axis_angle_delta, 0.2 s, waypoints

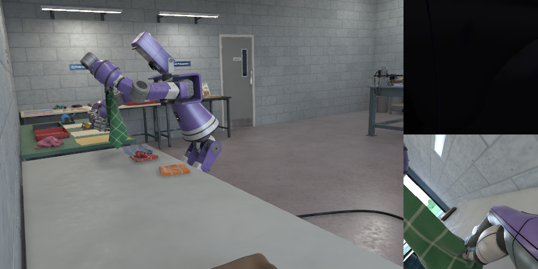R 484 26 992, -59 76 -26, 79 61 0, 0, tips 16 42 125, 22 50 126, 7 49 125, -13 47 122. L 463 54 1183, -16 -17 -97, 65 72 -24, 0, tips 15 -44 123, 22 -55 126, 4 -52 124, -13 -49 122. Base. Camera 905 1916 1257, -47 -86 -18, -87 48 -5

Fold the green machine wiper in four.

right position: 0.0 0.0 0.0; thumb: 0.4 3.5 -1.9; index: -0.5 -2.2 -1.1; middle: -0.2 -0.9 -0.5; ring: 0.0 0.1 0.0
left position: 0.1 0.0 0.0; rotation: 0.00 0.02 1.00 0.5; thumb: 0.4 -2.8 -1.5; index: -0.3 2.0 -1.0; middle: 0.1 0.8 -0.4; ring: 0.0 -0.1 0.0
base: 0.1 0.0 0.0
